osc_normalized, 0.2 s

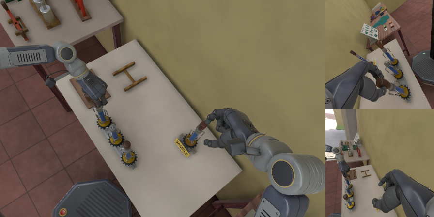R 475 -210 1392, -21 37 -90, 87 49 0, 24, tips 15 20 124, 15 74 125, 7 43 74, -10 40 66, -22 39 60. L 443 205 1061, 0 0 -100, 2 100 0, 22, tips 15 -28 124, 24 -65 125, 6 -65 125, -10 -43 56, -22 -42 51. Base. Camera 232 -172 1946, 37 15 -92, 59 -80 10

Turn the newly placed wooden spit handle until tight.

[0.002, -0.001, -0.001, 0.000, 0.000, 0.000, 0.51, 0.000, 0.000, 0.000, 0.000, 0.000, 0.000, 0.000, 0.000, 0.000, 0.000, 0.000, 0.000, 0.000, 0.000, 0.000, 0.007, -0.006, -0.001, 0.000, 0.001, -0.618, 0.84, 0.000, 0.000, 0.000, 0.000, 0.000, 0.000, 0.000, 0.000, 0.000, 0.000, 0.000, 0.000, 0.000, 0.000, 0.000, 0.000, 0.000, 0.000]
